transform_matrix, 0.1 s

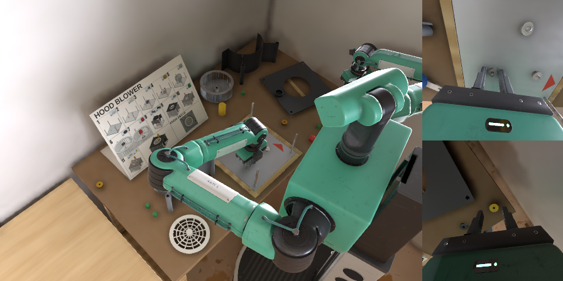R 179 -640 51, 0 -1 -100, -64 -77 1, 44. L 364 -107 19, -1 0 -100, -31 -95 0, 29. Base. Camera 52 632 1277, 32 -48 -81, -83 -55 0
right matrix: 0.767 -0.642 -0.002 0.179 -0.642 -0.767 -0.006 -0.640 0.003 0.006 -1.000 0.051; gripper: 0.044
left matrix: 0.950 -0.313 -0.006 0.364 -0.313 -0.950 -0.001 -0.107 -0.005 0.002 -1.000 0.019; gripper: 0.029
base: 0.000 0.000 0.000

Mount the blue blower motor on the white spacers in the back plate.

left matrix: 0.949 -0.314 -0.007 0.364 -0.314 -0.949 -0.001 -0.106 -0.006 0.003 -1.000 0.035
